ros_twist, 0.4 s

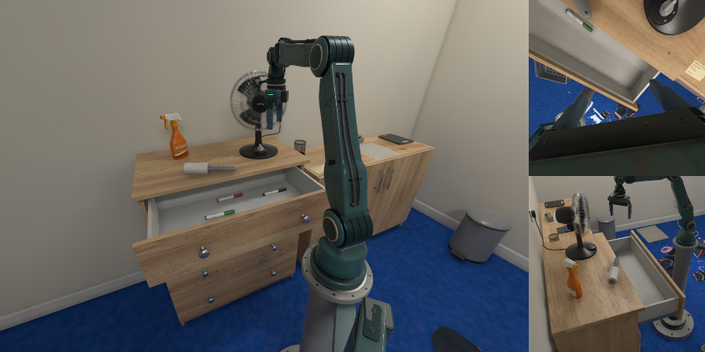R 288 -363 413, 0 0 -100, 0 -100 0, 110. Camera 51 415 624, 30 -82 -48, -94 -34 0

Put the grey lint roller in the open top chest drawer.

twist: {linear: {x: 0.034, y: 0.010, z: -0.018}, angular: {x: 0.00, y: 0.00, z: 0.04}}
gripper: {position: 0.075}
